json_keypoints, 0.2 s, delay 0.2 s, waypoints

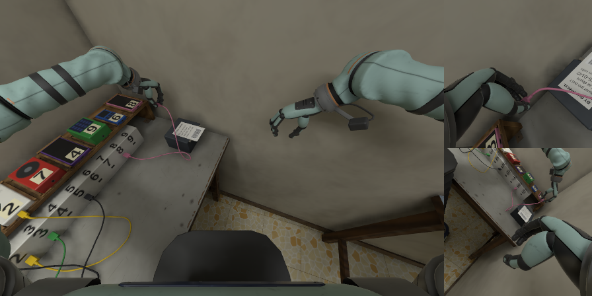R 406 -177 219, 0 0 -100, 30 95 0, 29, tips 13 18 104, 20 59 105, 6 60 105. L 602 248 175, -1 -1 -100, -91 41 1, 8, tips 13 -28 105, 20 -48 106, 5 -48 105. Base. Head 0 48. Camera 123 0 535, 59 0 -81, 0 -100 0
{"right": {"points": [405.7, -177.2, 338.9, 398.4, -200.3, 218.9, 413.0, -153.9, 218.9], "thumb": [13.5, 18.3, 103.9], "index": [19.8, 59.5, 105.3], "middle": [5.7, 59.6, 104.8]}, "left": {"points": [603.4, 248.8, 295.0, 589.5, 253.4, 175.1, 614.9, 242.1, 175.0], "thumb": [13.5, -27.5, 105.2], "index": [20.3, -47.7, 105.7], "middle": [5.2, -48.1, 105.0]}, "base": [0.0, 0.0, 0.000], "head": [-0.001, 0.839]}

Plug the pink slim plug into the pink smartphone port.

{"right": {"points": [405.2, -177.1, 338.7, 398.0, -200.6, 218.8, 412.7, -154.0, 218.7], "thumb": [13.3, 18.4, 103.9], "index": [19.2, 60.0, 105.3], "middle": [5.2, 60.3, 104.8]}, "left": {"points": [625.8, 281.3, 288.8, 616.2, 284.5, 168.8, 635.0, 277.5, 168.8], "thumb": [15.8, -46.4, 98.9], "index": [18.1, -37.6, 101.7], "middle": [4.7, -40.2, 101.2]}, "base": [0.1, -0.1, -0.001]}
